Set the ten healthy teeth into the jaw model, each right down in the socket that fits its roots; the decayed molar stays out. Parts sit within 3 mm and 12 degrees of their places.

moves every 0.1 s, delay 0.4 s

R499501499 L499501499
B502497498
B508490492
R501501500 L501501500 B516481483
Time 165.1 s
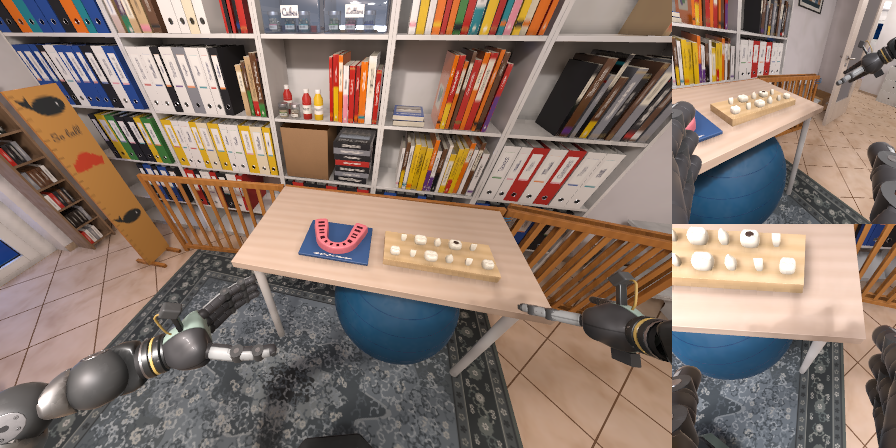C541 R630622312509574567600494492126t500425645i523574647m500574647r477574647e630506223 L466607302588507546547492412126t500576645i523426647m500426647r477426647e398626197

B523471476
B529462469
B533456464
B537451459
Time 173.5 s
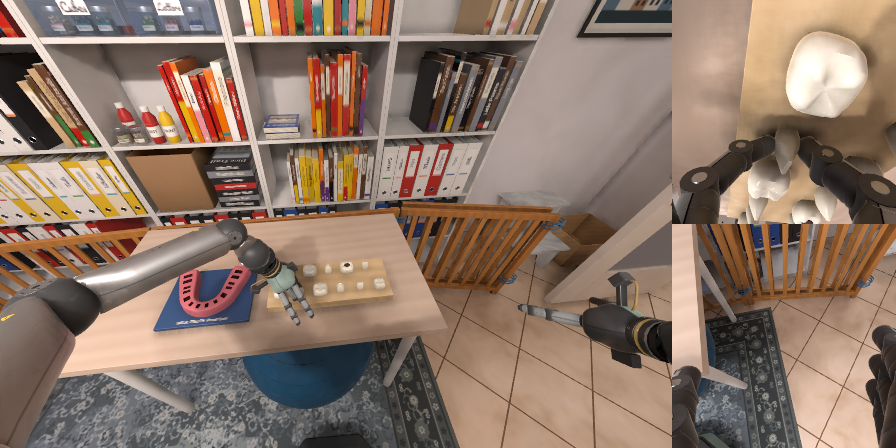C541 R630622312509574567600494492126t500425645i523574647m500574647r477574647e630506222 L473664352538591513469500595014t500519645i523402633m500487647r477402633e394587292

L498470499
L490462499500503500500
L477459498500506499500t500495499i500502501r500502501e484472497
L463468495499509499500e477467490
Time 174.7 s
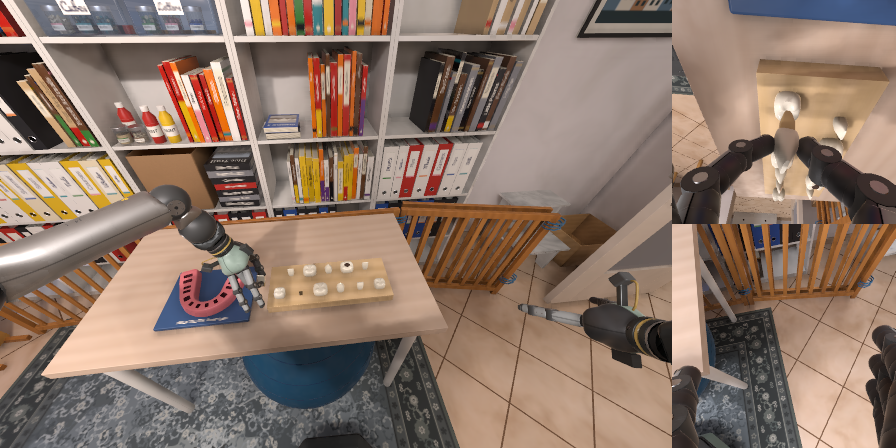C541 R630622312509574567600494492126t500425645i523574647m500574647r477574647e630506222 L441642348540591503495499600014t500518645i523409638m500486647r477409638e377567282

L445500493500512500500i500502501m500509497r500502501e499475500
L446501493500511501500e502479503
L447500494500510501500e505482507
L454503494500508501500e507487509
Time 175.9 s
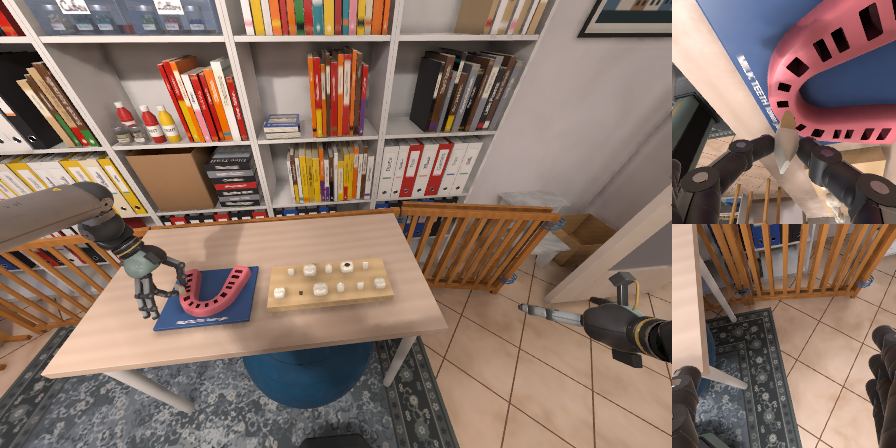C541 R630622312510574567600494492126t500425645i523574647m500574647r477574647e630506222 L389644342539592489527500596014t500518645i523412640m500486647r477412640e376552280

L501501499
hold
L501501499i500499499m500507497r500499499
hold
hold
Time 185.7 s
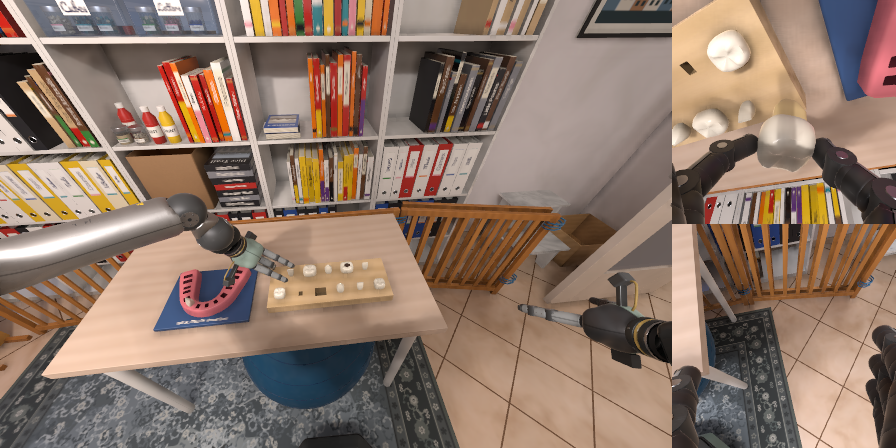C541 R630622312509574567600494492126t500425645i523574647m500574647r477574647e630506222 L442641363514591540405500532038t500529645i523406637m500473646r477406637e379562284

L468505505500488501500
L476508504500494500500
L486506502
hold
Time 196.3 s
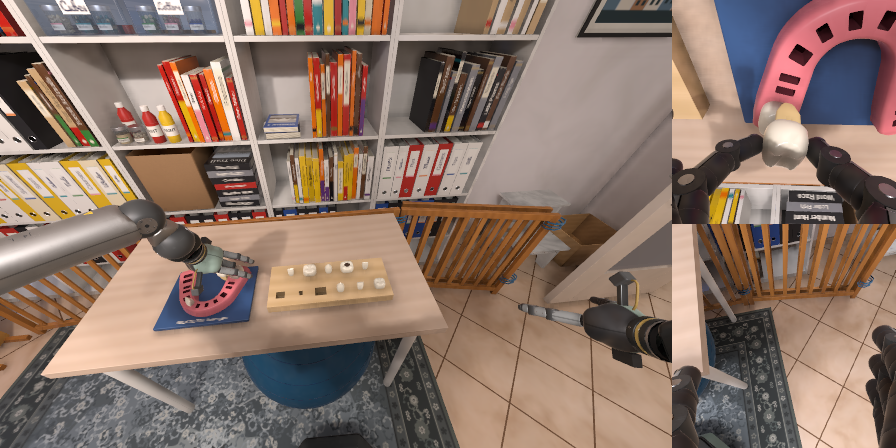C541 R630622312509574567600494492126t500425645i523574647m500574647r477574647e630506222 L415645357499592539400500496030t500525645i523414640m500477647r477414640e371563274

L500513499
L500512499e501499502
L500511499e502498503
L500509499e501502501
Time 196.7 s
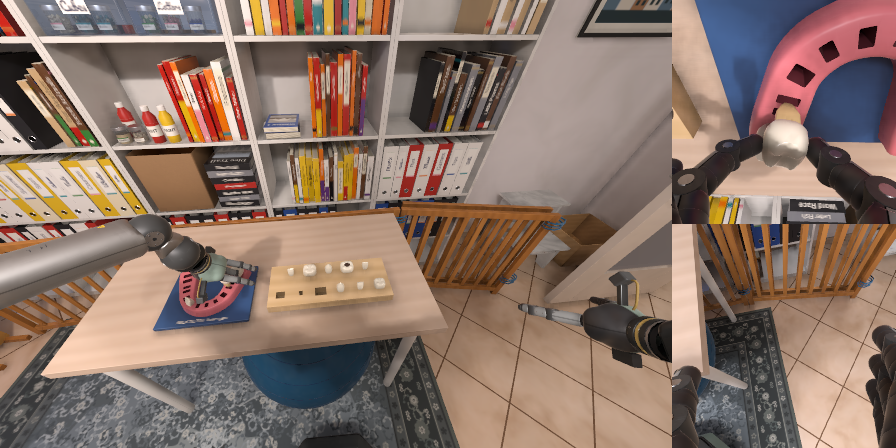C541 R630622312509574567600494492126t500425645i523574647m500574647r477574647e630506222 L415653357499592540400500497030t500525645i523414640m500477647r477414640e371567274

L500507499
L499504499
L499502500
hold
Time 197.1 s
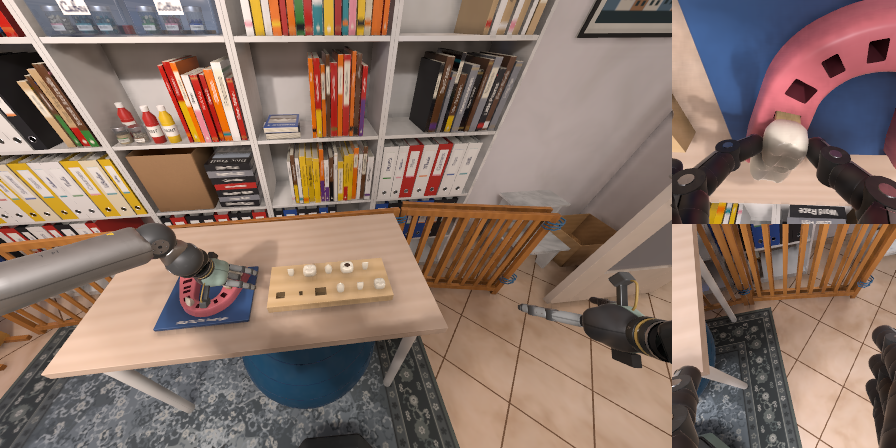C541 R630622312509574567600494492126t500425645i523574647m500574647r477574647e630506222 L415658357499592540400500497030t500525645i523414640m500477647r477414640e372568274

L500502499
hold
Lt500496499m500506499
L500501499t500499500m500502500
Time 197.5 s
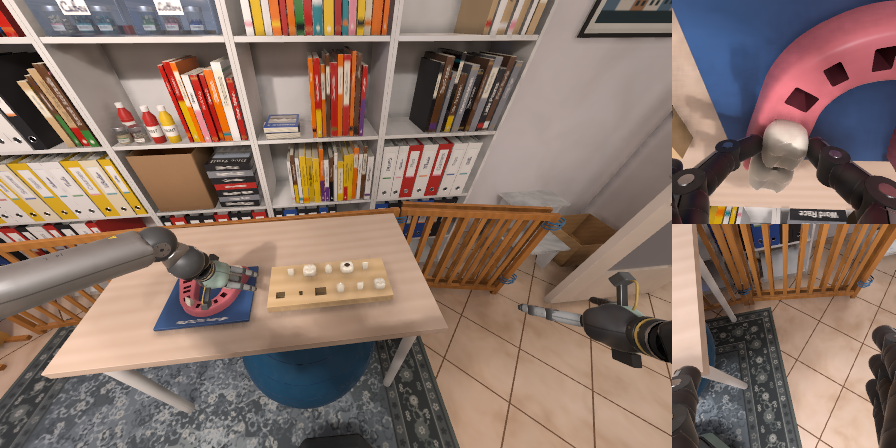C541 R630622312509574567600494492126t500425645i523574647m500574647r477574647e630506223 L415659357499592540400500497030t500525645i523414640m500477647r477414640e372568274

Lt500501500m500499500
L500500500
Lt500501500m500499500
L500499499t500501500m500499500
L500499499t500503500m500497500
L499498499t500506500i500495497m500494500r500495497
L499498499t500509499i500489493m500491499r500489493
L500494499t500507499i500487492r500487492
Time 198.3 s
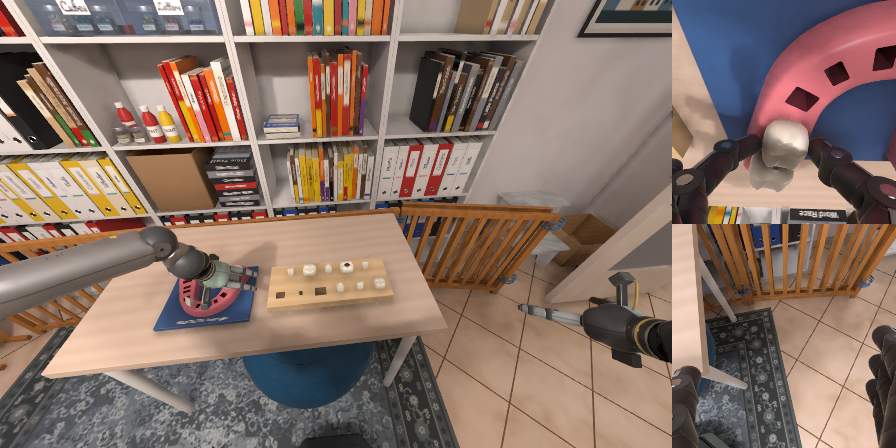C541 R630622312509574567600494492126t500425645i523574647m500574647r477574647e630506222 L415659357499592540400500497033t500527646i523414640m500475647r477414640e372568274

L501488499i500490493m500496500r500490493
L506479499500501500500i500494495r500494495
L513474499500503500500i500497497r500497497
L527478500500509499500
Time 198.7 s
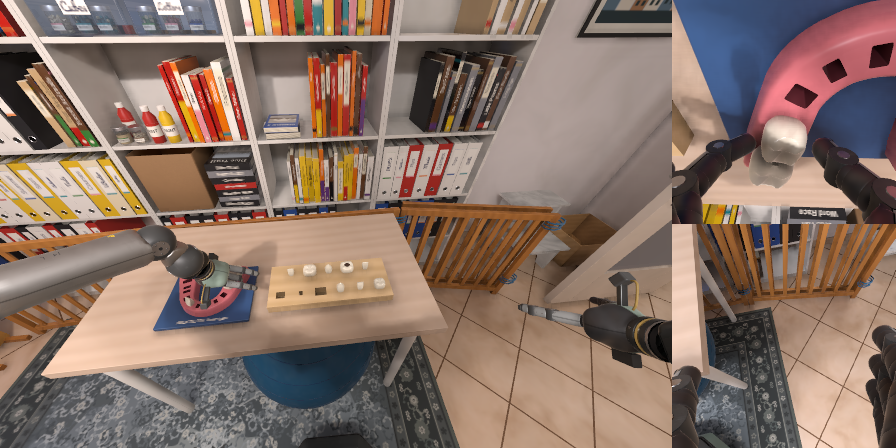C541 R630622312509574567600494492126t500425645i523574647m500574647r477574647e630506222 L415657357499592540400500497048t500534645i523404635m500468646r477404635e371568274

L538488499500515499500
L542495499500518500500i500499499r500499499e509494515
L542499498501519500500t500499500
L540501498501519499500
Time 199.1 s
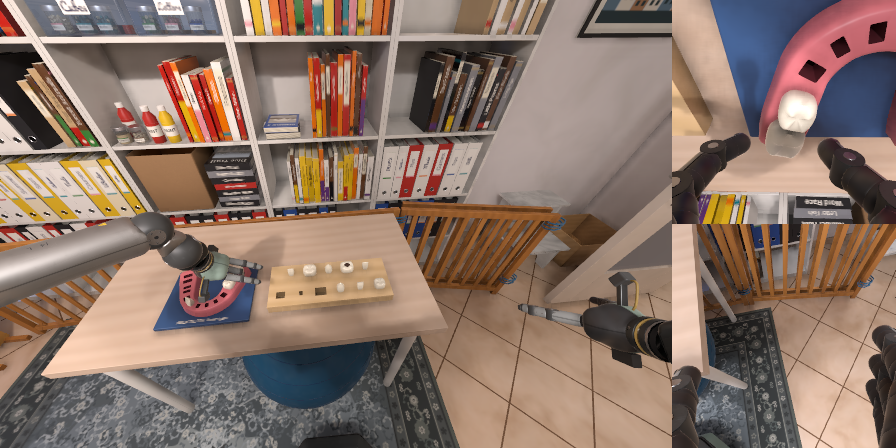C541 R630622312509574567600494492126t500425645i523574647m500574647r477574647e630506223 L421648357502592540400501504052t500536645i523399630m500466647r477399630e372565275

L541502498500519499500
L540502499500518499500
L541503498501518499500
L540503498501518500500
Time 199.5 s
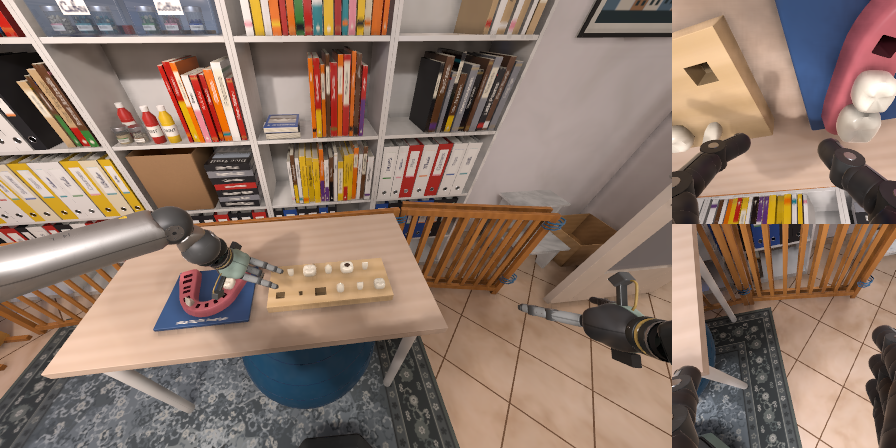C541 R630622312509574567600494492126t500425645i523574647m500574647r477574647e630506222 L440647357513591538405501531051t500535645i523398629m500466647r477398629e376564281

L540502499501519500500e519497519
L541501499501519499500
L540502499501519499500
L541502499500519499500
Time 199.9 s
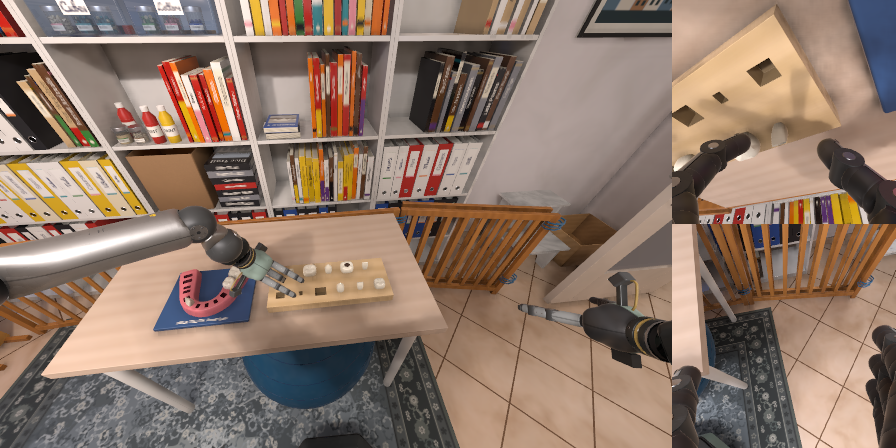C541 R630622312509574567600494492126t500425645i523574647m500574647r477574647e630506222 L458648356523591534417500556051t500535645i523398629m500466647r477398629e383566289

L540502498500518499500
L541502498501519499500
L541502499501519499500
L542503499501517499500e534496519
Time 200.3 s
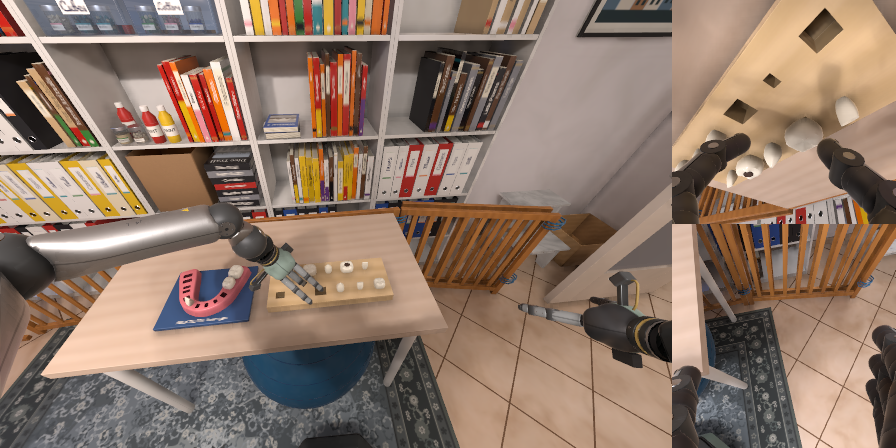C541 R630622312509574567600494492126t500425645i523574647m500574647r477574647e630506222 L476648356533591526436501577051t500535645i523398629m500466647r477398629e393566297

L542505499501515499500
L535508499501510500500
L523510498500505500500
L511507498
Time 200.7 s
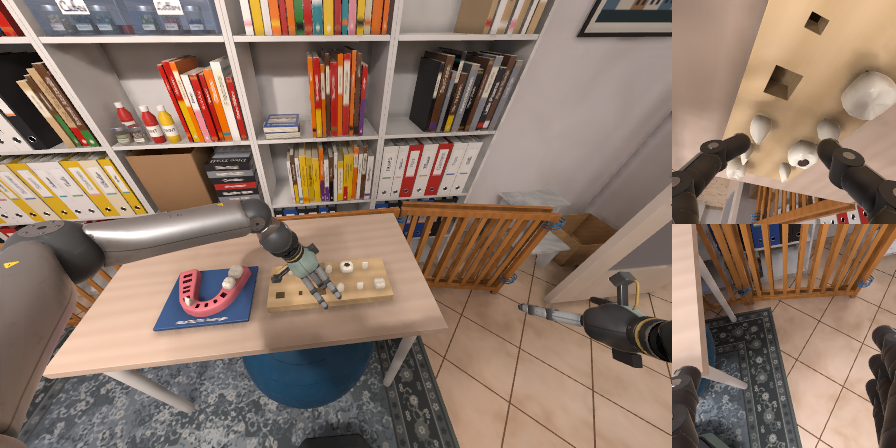C541 R630622312509574567600494492126t500425645i523574647m500574647r477574647e630506222 L494649356539590517460500592051t500535645i523398629m500466647r477398629e405566305

hold
hold
hold
L499507500t500498500m500502500
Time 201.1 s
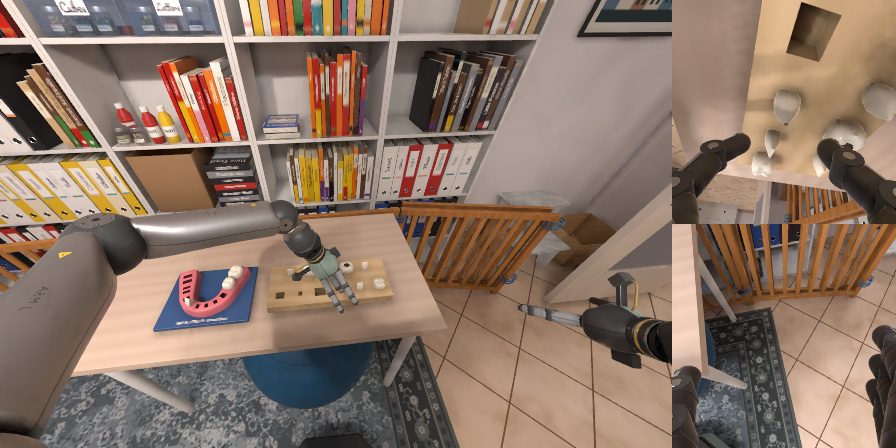C541 R629623312509574567600495492126t500425645i523574647m500574647r477574647e630506222 L506652355541590513470500595051t500535645i523398629m500466647r477398629e415568308

L499515501t500495500m500505500
L499520500m500505500
L499520499t500495500m500506500
L499517499t500495500m500506500
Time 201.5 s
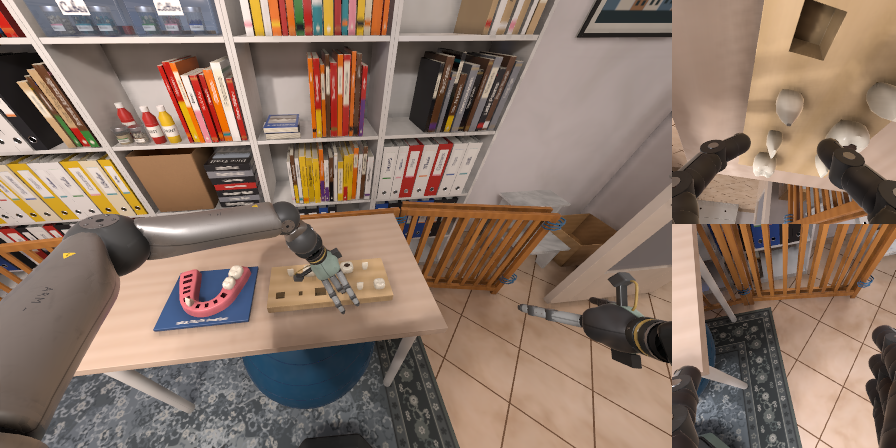C541 R630622312509574567600494492126t500425645i523574647m500574647r477574647e630506222 L506653356541590513469500595050t500535645i523398629m500467647r477398629e415569309

L499513499t500495500m500506500
L499508499t500495500m500506500
L499505500t500495500m500506500
Lt500495500m500506500
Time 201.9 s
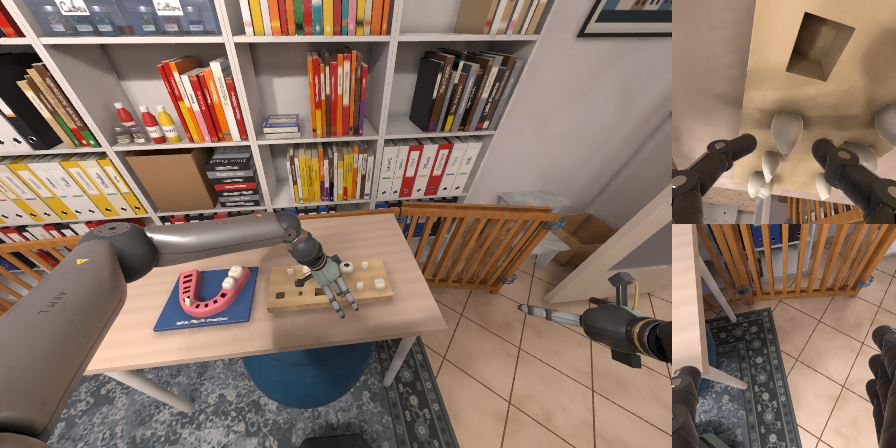C541 R630622312509574567600494492126t500425645i523574647m500574647r477574647e630506222 L506661356541590513469500595039t500530645i523398629m500473647r477398629e417573308

Lt500495500m500506500
Lt500495500m500506500
Lt500498500m500503500
Lt500497499i500501501m500506498r500501502
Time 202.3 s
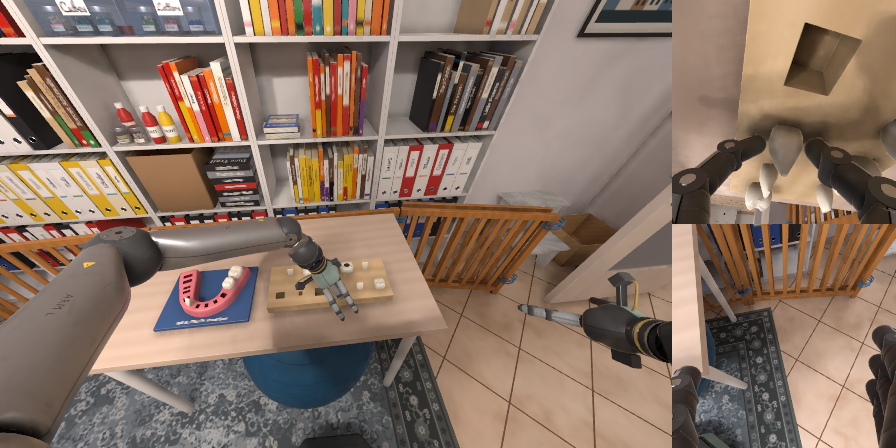C541 R630622312509574567600494492126t500425645i523574647m500574647r477574647e630506222 L506664356541590513469500595026t500524645i523398629m500480647r477398629e417575308

Lt500496499i500504503m500508497r500504503
L500500499t500495499i500505505m500509497r500506505
L500496499i500506505r500506505
L499490499i500506505r500506504
L498477499t500495498i500506505r500506505
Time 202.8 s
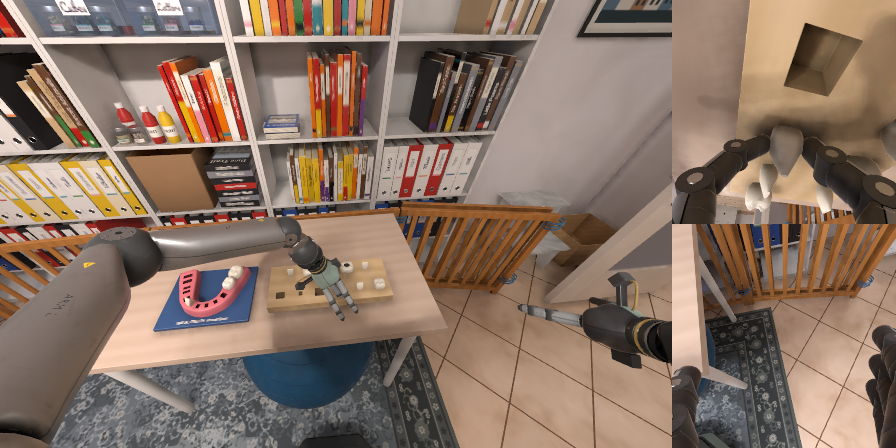C541 R630622312509574567600494492126t500425645i523574647m500574647r477574647e630506222 L506664356541590513469500595021t500522645i523399630m500483647r477399630e417575308

L496466499500499500500i500507505r500506504
L485460498500494500500i500504503r500505504
L472463496500489500500i500501500r500505503
L459473495500486500500i500501500r500504502e465482486
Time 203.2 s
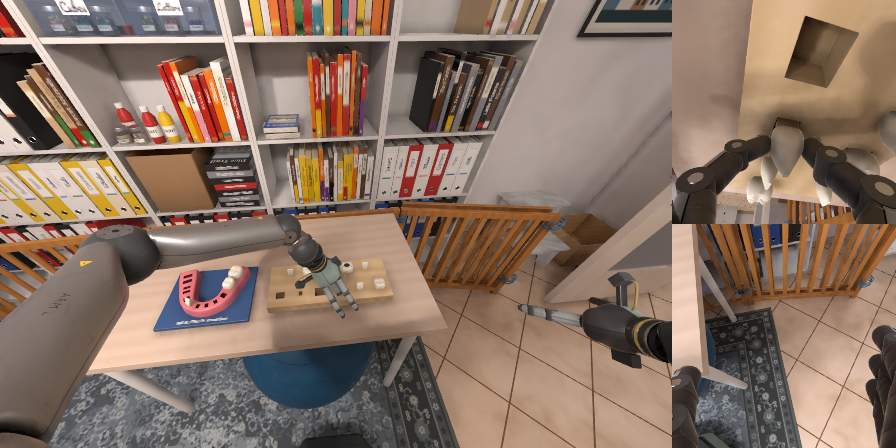C541 R630622312509574567600494492126t500425645i523574647m500574647r477574647e630506222 L505659356541590513469500595020t500522645i523405636m500483647r477406636e416572308

L451486495500484500500e460488480
L448495495499483500500i500504502e461495477
L445499495499482500500e463497475
L446500495500482500500
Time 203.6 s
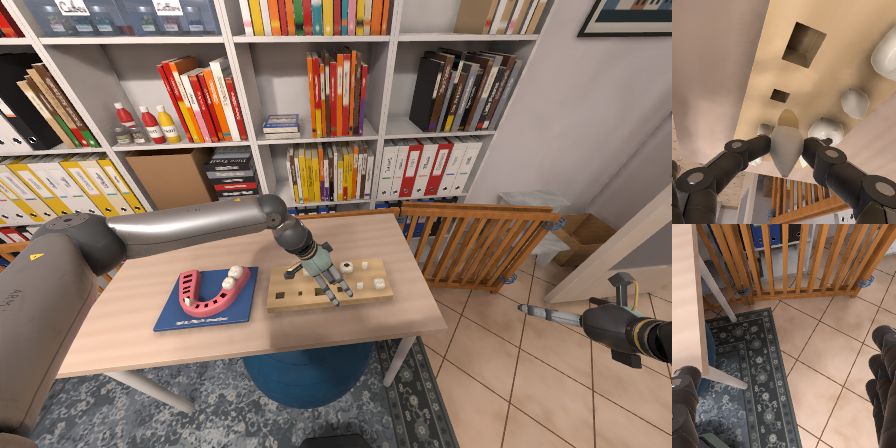C541 R629622312509574567600495492126t500425645i523574647m500574647r477574647e630506222 L494643355539590519456500590020t500522645i523409638m500483647r477412640e404564304

L447501494500482500500
L446500494500482500500
L445500494500482500500
L446501494500482500500
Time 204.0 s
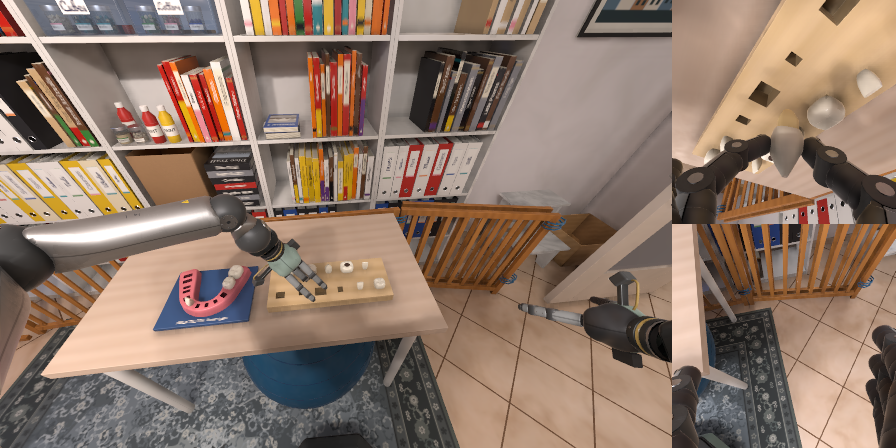C541 R630622312509574567600494492126t500425645i523574647m500574647r477574647e630506222 L472641353533590529434500575020t500522645i523413640m500483647r477414640e388563293

L447501495500483501500e477494471
L446500495500482501500e481493472
L448499495500483500500e482495471
L447501494499484500500
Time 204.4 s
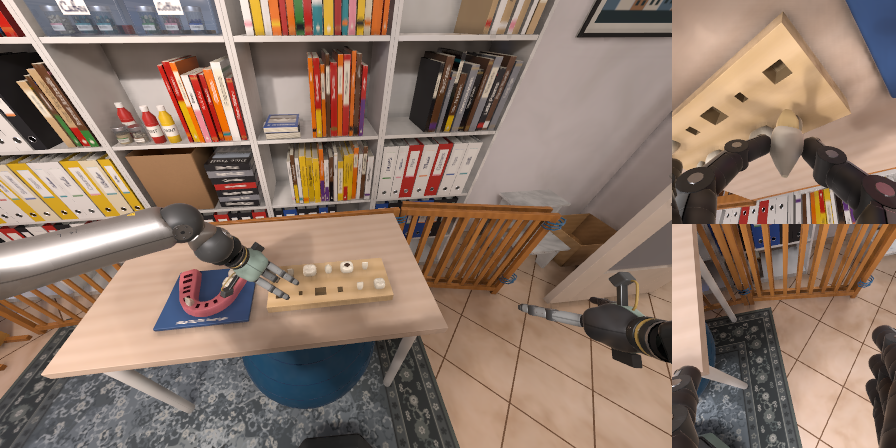C541 R630622312509574567600494492126t500425645i523574647m500574647r477574647e630506222 L449641351524590536416501554020t500522645i523413640m500483647r477414640e375563280

L450502495500486500500
L461506496500491500500
L472508497
L486506499500499501500
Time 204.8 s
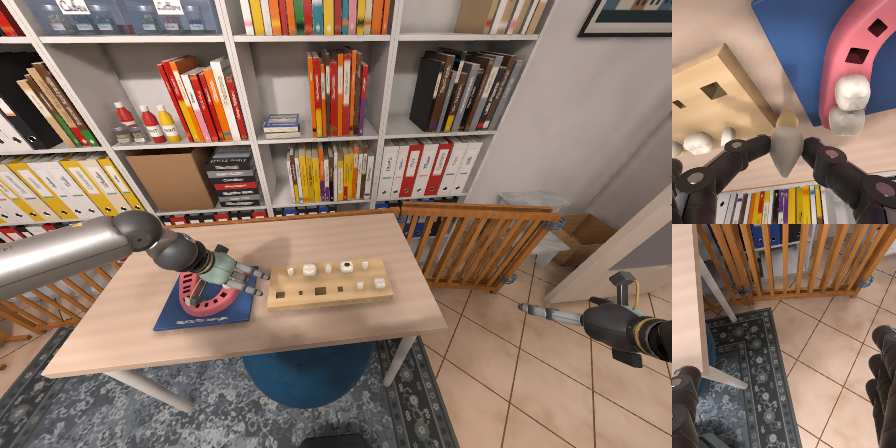C541 R630622312509574567600494492126t500425645i523574647m500574647r477574647e630506222 L425641349514590541405501531020t500522645i523413640m500483647r477414640e366561266

hold
hold
hold
hold
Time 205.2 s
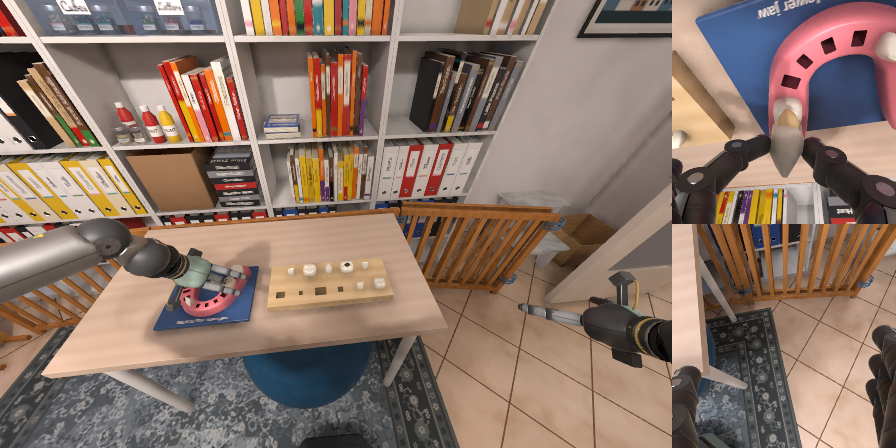C541 R630622312509574567600494492126t500425645i523574647m500574647r477574647e630506223 L413643349511590542403501523020t500522645i523413640m500483647r477414640e364562260

hold
L500509499500501499500
L501517498
L501521498
L501521498501501499500
